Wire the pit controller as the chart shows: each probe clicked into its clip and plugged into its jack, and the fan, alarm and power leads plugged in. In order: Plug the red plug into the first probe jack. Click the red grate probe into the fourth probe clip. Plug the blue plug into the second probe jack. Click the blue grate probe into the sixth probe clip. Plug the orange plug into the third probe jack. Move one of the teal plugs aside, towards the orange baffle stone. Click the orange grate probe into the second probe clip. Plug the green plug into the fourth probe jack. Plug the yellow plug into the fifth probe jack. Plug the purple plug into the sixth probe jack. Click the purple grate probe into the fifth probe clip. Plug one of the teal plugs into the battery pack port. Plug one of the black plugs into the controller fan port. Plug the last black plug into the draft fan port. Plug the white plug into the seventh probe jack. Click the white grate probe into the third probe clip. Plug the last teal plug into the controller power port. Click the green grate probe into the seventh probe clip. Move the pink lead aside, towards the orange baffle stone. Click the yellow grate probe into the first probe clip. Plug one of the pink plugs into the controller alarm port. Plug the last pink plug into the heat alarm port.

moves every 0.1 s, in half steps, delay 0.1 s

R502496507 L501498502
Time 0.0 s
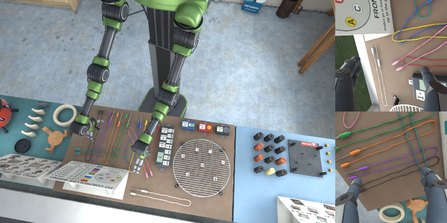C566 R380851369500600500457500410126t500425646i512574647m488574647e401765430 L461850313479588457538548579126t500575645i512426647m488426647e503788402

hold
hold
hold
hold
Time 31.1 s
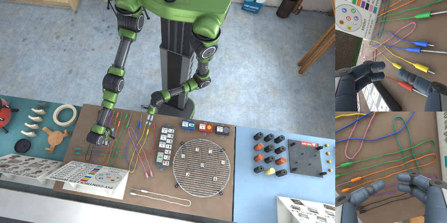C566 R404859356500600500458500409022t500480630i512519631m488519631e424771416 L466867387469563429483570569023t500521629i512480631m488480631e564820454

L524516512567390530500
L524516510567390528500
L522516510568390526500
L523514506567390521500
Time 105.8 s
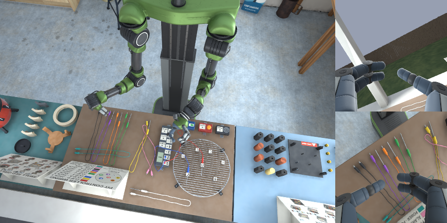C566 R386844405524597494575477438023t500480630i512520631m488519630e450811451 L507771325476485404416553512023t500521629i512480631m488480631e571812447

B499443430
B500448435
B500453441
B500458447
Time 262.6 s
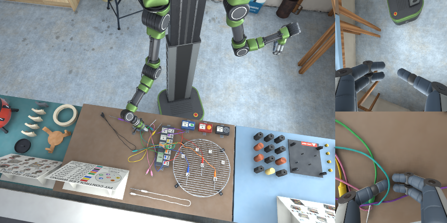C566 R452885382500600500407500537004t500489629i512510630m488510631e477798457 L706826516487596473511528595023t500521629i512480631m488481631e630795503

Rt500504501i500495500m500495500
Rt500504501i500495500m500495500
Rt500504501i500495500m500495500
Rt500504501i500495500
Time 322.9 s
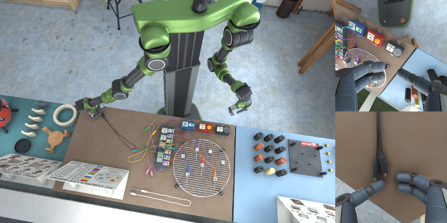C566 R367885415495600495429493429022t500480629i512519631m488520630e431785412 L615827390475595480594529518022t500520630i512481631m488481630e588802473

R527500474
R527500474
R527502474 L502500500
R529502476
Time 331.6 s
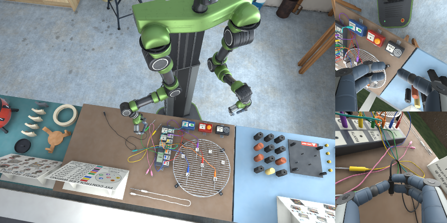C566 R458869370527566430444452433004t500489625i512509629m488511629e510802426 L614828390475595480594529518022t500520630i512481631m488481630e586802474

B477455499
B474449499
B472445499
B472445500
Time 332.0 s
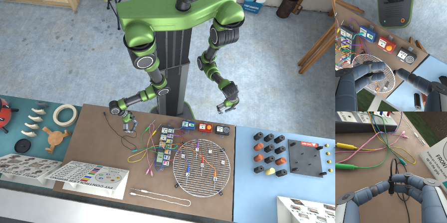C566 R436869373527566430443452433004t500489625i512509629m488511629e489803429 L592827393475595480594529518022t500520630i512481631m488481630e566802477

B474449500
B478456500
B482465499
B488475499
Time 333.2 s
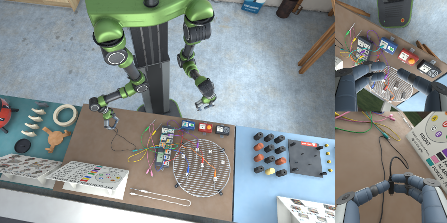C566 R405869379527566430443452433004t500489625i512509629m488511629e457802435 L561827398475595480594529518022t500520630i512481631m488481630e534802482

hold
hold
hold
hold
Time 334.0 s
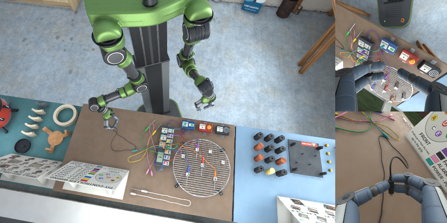C566 R404869379527566430443452433004t500489625i512509629m488511629e457802435 L561827399475595480594529518022t500520630i512481631m488481630e534802482

R584502454480484472500
R615500439476478463500
R637496434474476456500
R648492437475476452500
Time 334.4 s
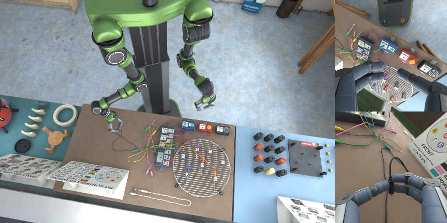C566 R416870373540555427442453433004t500489625i512509629m488511629e456802438 L561827399475595480594529518022t500520630i512481631m488481630e534802482

R653484442478476449500
R656480447483474446500
R658476454487474445500
R659474458493472447500
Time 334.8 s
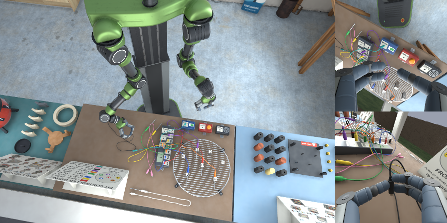C566 R441867363562533429440461430004t500489625i512509629m488511629e451803442 L561827399475595480594529518022t500520630i512481631m488481630e534802482

R659470460499474448500
R658472462505474450500
R652480465511474451500
R638492467513476458500
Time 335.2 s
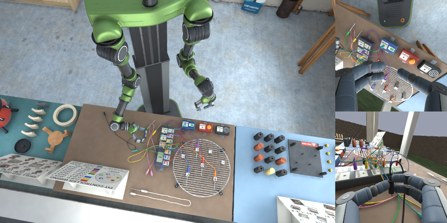C566 R467863356578511439442477422004t500489625i512509629m488511629e442804442 L561827399475595480594529518022t500520630i512481631m488481630e534802482

R599514478512484470500
R555530487
R522528495
R506516500500498498500
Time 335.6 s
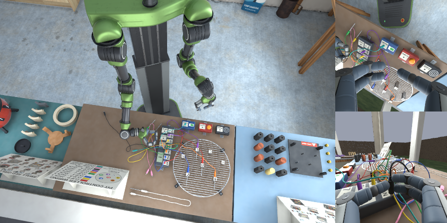C566 R485863352585500447447493415004t500489625i512509629m488511629e436805431 L561827398475595480594529518022t500520630i512481631m488481630e534802482

hold
hold
hold
hold
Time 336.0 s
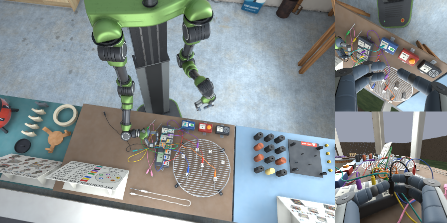C566 R486866352585499448448493415004t500489625i512509629m488511629e435805428 L561827398475595480594529518022t500520630i512481631m488481630e534802482

R504500499
R509502496
R517504492
R523504489500500502500
R528502489
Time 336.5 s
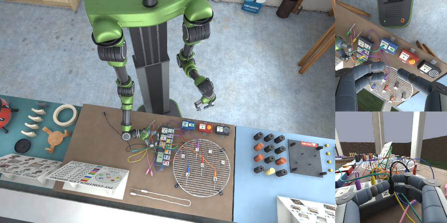C566 R487866351585499448448494415004t500489625i512509629m488511629e435805427 L561827398475595480594529518022t500520630i512481631m488481630e534802482

R528500487
R528500487
R526498488
R521498491
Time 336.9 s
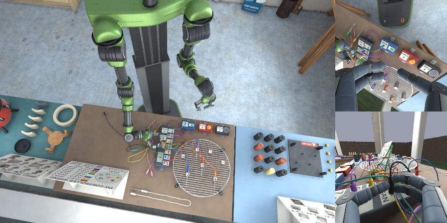C566 R492866349585500448448493415004t500489625i512509629m488511629e435805425 L561827398475595480594529518022t500520630i512481631m488481630e534802482

R514498493
hold
R504500499
hold
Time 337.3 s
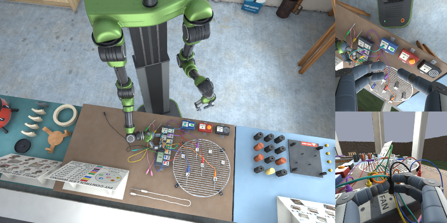C566 R495866347585500448448493415004t500489625i512509629m488511629e435805423 L561827398475595480594529518022t500520630i512481631m488481630e534802482

hold
R500498502
hold
R500502502504500501500
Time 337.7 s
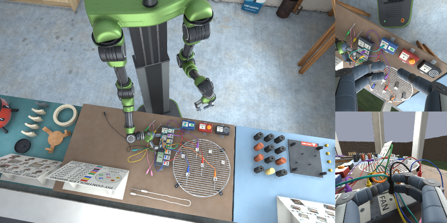C566 R495866347585500448448493415004t500489625i512509629m488511629e435805423 L561827398475595480594529518022t500520630i512481631m488481630e534802482

R499508504509500504500
R499510504511500505500
R499510504
R500508502
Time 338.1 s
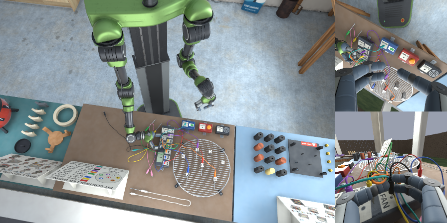C566 R495868347585504448448496415004t500489625i512509629m488511629e435805424 L561827398475595480594529518022t500520630i512481631m488481630e534802482

R502508500
hold
R502504500
R500504502
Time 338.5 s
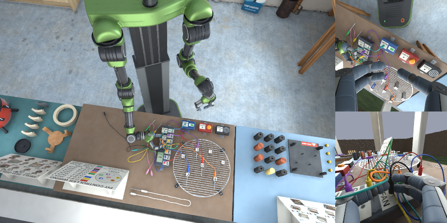C566 R495869347585504448448496415004t500489625i512509629m488511629e435805423 L561827398475595480594529518022t500520630i512481631m488481630e534802482

hold
R497504503t500505499i500495498m500494498
Rt500506498i500494497m500493497
Rt500507497i500493496m500492496
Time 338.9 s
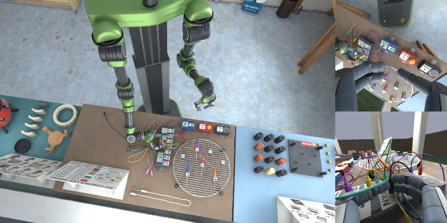C566 R495869347585504448448496415003t500489626i512509629m488511629e435805422 L561827398475595480594529518022t500520630i512481631m488481630e534802482

Rt500509495i500491495m500491495
R500502502
hold
R500502502499500498500t500509495m500491495
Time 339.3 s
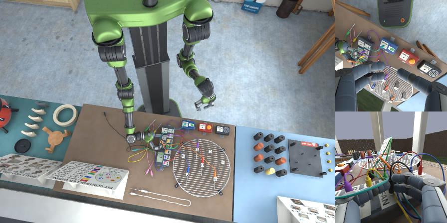C566 R495870347585504448448496415003t500490626i512509630m488510630e435805422 L561827398475595480594529518022t500520630i512481631m488481630e533802482

R497504503495500495500
R497506505494500492500
R497510505493500494500
R497512505
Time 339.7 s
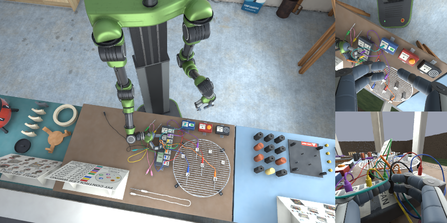C566 R495870347585501448448496415003t500490626i512509630m488510630e436805420 L561827399475595480594529518022t500520630i512481631m488481630e533802482

R497512505
R499514506t500508496i500491496m500491496
R499516506t500505498i500493497m500493497
R499518506t500503500i500495498m500495498
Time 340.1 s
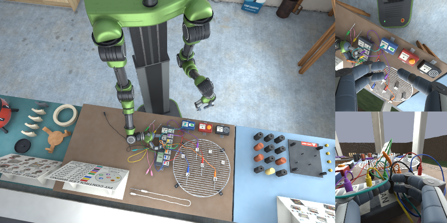C566 R494870348585499448448495415002t500490626i512509631m488510630e436805418 L561827399475595480594529518022t500520630i512481631m488481630e533802482

R499518506t500500501i500496498m500497498
R499520506
hold
R500518506t500501500i500496498m500497499
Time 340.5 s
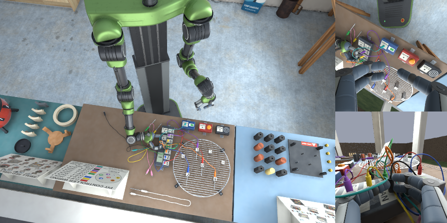C566 R494871348585498448448494415003t500490627i512510632m488510631e436805416 L560827399475595480594529518022t500520630i512481631m488481630e533802482

hold
hold
R499510504502500500500
R500500502
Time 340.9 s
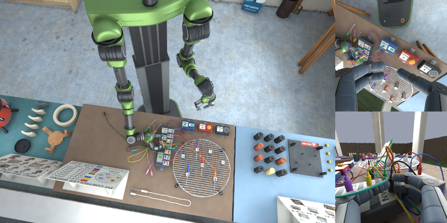C566 R494871348585498448448494415004t500489628i512510632m488511631e436805416 L560827399475595480594529518022t500520630i512481631m488481630e533802482

R500492502
R497484503504500501500
R497484503
hold
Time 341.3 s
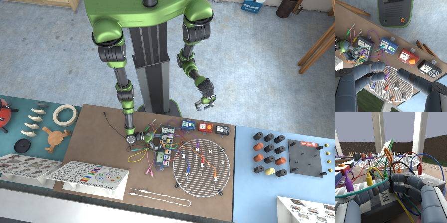C566 R494870348586499448448495415003t500489628i512508631m488510631e435805419 L561827398475595480594529518022t500520630i512481631m488481630e534802482

hold
Rm500497499
hold
R502498500
hold
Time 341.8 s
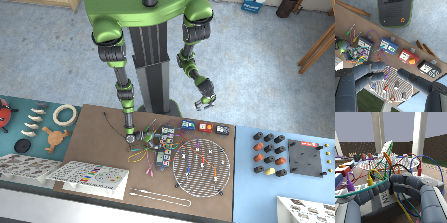C566 R494869348585499448448495415001t500490628i512506630m488510631e435805421 L561827398475595480594529518022t500520630i512481631m488481630e534802482

R501502502t500502500
R499506504
R499510504i500499499
R501514504
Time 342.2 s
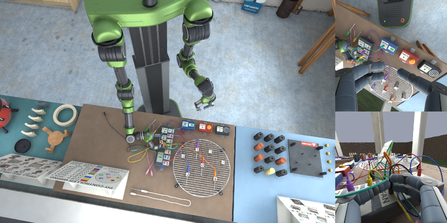C566 R494869348585499448448495415001t500490628i512506630m488510631e435805420 L560827398475595480594529518022t500520630i512481631m488481630e534802482

R501516504t500503498i500498499m500495497
R501518504t500504498i500498499
R501520504m500494497
R500520506i500497499
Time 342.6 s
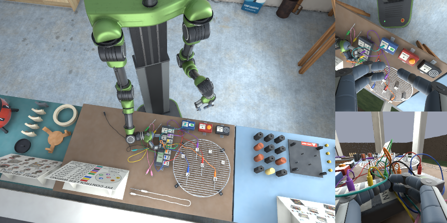C566 R493871348585499448448495415000t500490628i512505629m488510631e435805418 L560827399475595480594529518022t500520630i512481631m488481630e534802482

R501520504t500505497m500493497
Ri500497499m500493496
hold
Rt500507496i500496498m500492495
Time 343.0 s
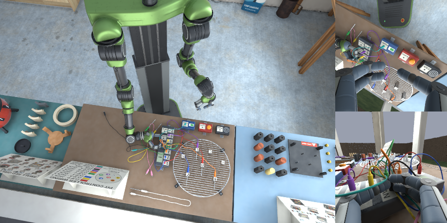C566 R493871349585498448448494415000t500490628i512505628m488510632e435805417 L560827399475595480594529518022t500520630i512481631m488481630e533802482

hold
Rm500491495
R501508502502500500500t500503498i500500499m500495497
R500500502t500495500i500508501m500503498
R500498502500498498500t500490501i500514502m500508499
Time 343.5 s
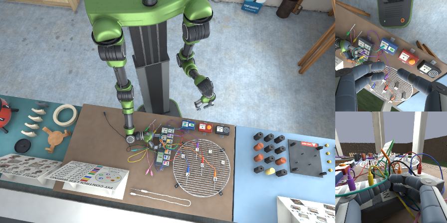C566 R493871349585498448448494415000t500490628i512505628m488510631e435805417 L560827399475595480594529518022t500520630i512481631m488481630e533802482

Rt500488502i500515503m500509499
Rt500492502i500515504m500509500
Rt500497501i500509502m500504500
Ri500502500m500502500
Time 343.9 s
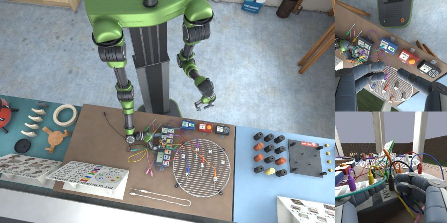C566 R493871349586498449449495414021t500480629i512518630m488518630e435805418 L561827398475595480594529518022t500520630i512481631m488481630e534802482

Ri500498500
hold
Rm500499500
hold
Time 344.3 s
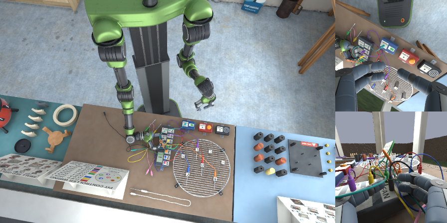C566 R493871349586498449449495414023t500480629i512520631m488520630e435805417 L561827398475595480594529518022t500520630i512481631m488481630e534802482

Rt500504500i500496500m500496500
R504496499501502502500t500505500i500495500m500495500
R509494496501504502500t500505500i500495500
R509494496t500505500i500495500m500495500
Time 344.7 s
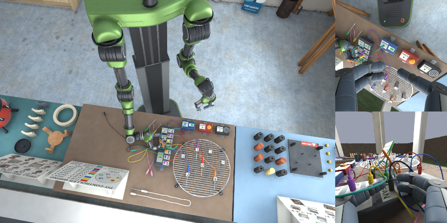C566 R493871349586498449449495414019t500481630i512518631m488518630e435805418 L561827398475595480594529518022t500520630i512481631m488481630e534802482

Rt500505500i500495500m500495500
Rt500505500i500495500
R500498500t500505500i500495500m500500501
Rt500500499i500495500m500501500
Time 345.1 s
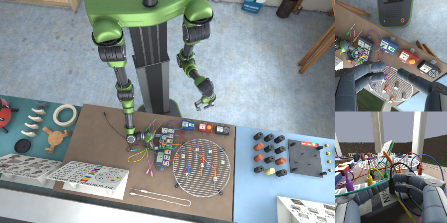C566 R494870348585499447447495415007t500487630i512511631m488513631e436805419 L561827398475595480594529518022t500520630i512481631m488481630e534802482

Rt500504497i500497498m500497498
Rt500509494i500493496m500492497
Rt500514491i500491494m500489495
Rt500515491i500490494m500489495
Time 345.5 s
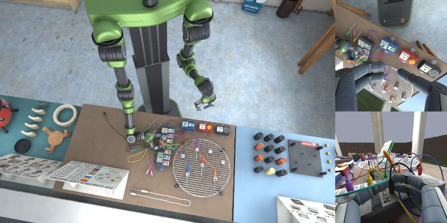C566 R494870348585499447447495415006t500487630i512509631m488512630e436805420 L561827398475595480594529518022t500520630i512481631m488481630e534802482

hold
Rt500513491
hold
R500498502
R498496500
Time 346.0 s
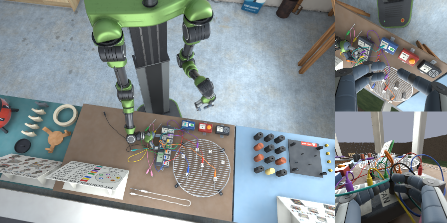C566 R494870348585499447447495415003t500490629i512509631m488511630e436805420 L561827398475595480594529518022t500520630i512481631m488481630e534802482

R498492500
R498490500
R500486500
R500482502
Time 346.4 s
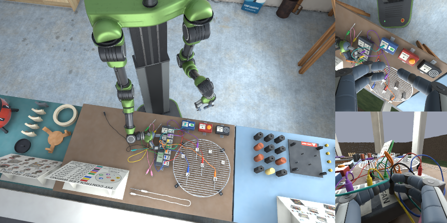C566 R494870348585499447447495415003t500490629i512509631m488511630e436805420 L561827398475595480594529518022t500520630i512481631m488481630e534802482

R500482502501500502500
R500484502
R500484500501500502500
R500490502501500502500
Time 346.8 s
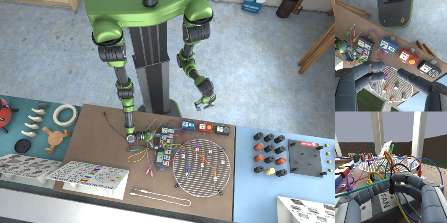C566 R494867348585500447447495415003t500490628i512509631m488511631e435805423 L561827398475595480594529518022t500520630i512481631m488481630e534802482

hold
hold
R500498502
hold
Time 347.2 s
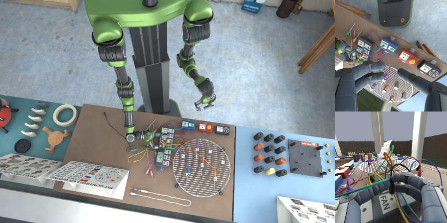C566 R494866348585501447447495415003t500490628i512509631m488511631e435805425 L561827398475595480594529518022t500520630i512481631m488481630e534802482

hold
R495504505501500502500
R490510508504500507500
R490512508
R493510502
R497506497
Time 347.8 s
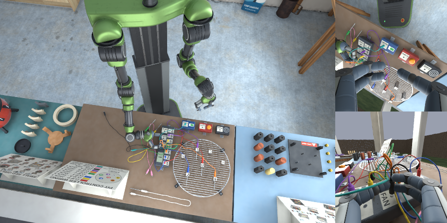C566 R493867348585504447448495415003t500490628i512509631m488511631e435805426 L561827398475595480594529518022t500520630i512481631m488481630e534802482

R496502491
R496500484
R497498481
R497500481
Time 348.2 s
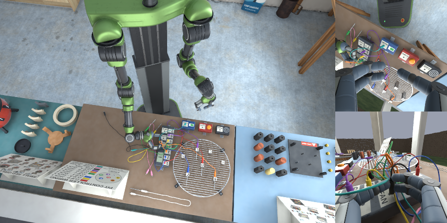C566 R493868347585505447448495415003t500490628i512509631m488511631e435805424 L561827398475595480594529518022t500520630i512481631m488481630e534802482

R496500483
R497496489
R500494498
R504494509
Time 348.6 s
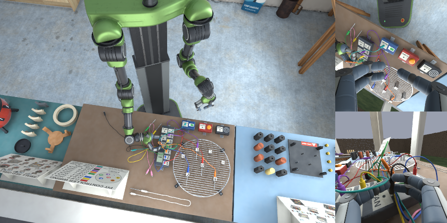C566 R492868344585505447448495415003t500490628i512509631m488511631e435805421 L561827398475595480594529518022t500520630i512481631m488481630e534802482

R506494516
R509494521
R509496521
R508498518
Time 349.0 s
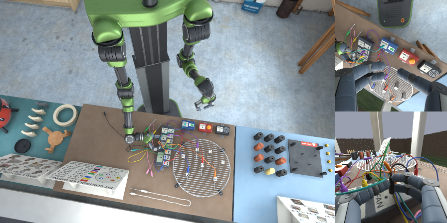C566 R493867345585505447448495415003t500490628i512509631m488511631e435805424 L561827398475595480594529518022t500520630i512481631m488481630e534802482

R507498514
R504498509
R502498507
hold
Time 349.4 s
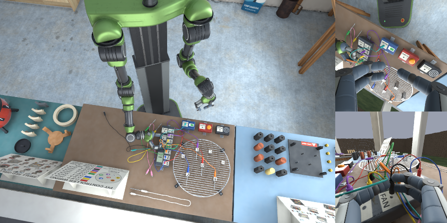C566 R494867348585505447448495415003t500490628i512509631m488511631e435805426 L561827398475595480594529518022t500520630i512481631m488481630e534802482

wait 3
R500500502
R500502502
R500504502
R500506500
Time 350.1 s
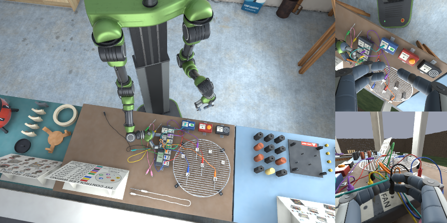C566 R494867348585505447448495415003t500490628i512509631m488511631e435805426 L561827398475595480594529518022t500520630i512481631m488481630e534802482

hold
R500504500
R500504500
hold
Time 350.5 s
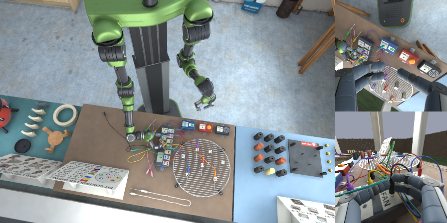C566 R495868348585505447448495415003t500490628i512509631m488511631e435805425 L561827398475595480594529518022t500520630i512481631m488481630e534802482

R500504502
R499504504
hold
hold
